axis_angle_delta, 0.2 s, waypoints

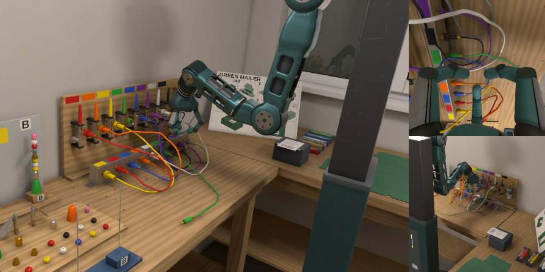R 441 -61 989, 3 -11 -99, -82 56 -8, 31, tips 0 -24 137, 20 12 136, -21 12 137. Base. Camera -167 1000 1403, 42 -85 -32, -88 -47 10

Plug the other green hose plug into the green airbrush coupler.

position: -3.5 4.7 2.0; rotation: 0.24 0.34 0.91 3.8; gripper: 3.1; thumb: 0.0 0.0 0.0; index: 0.0 0.0 0.0; middle: 0.0 0.0 0.0
